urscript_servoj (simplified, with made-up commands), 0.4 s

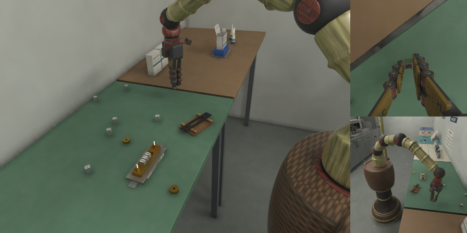R joints 10 50 18 52 1 60 -91, 802 -140 80, 1 1 -100, -98 18 -1, 17. Torso joints 259. Base. Camera 5 574 618, 62 -54 -57, -69 -72 -7
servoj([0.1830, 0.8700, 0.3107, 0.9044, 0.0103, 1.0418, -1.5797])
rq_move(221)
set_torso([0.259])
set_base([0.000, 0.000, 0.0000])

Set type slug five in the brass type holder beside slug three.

servoj([0.0817, 0.6355, 0.4107, 1.1403, 0.0132, 0.9506, -1.5789])
rq_move(228)
set_base([0.000, 0.000, -0.0002])
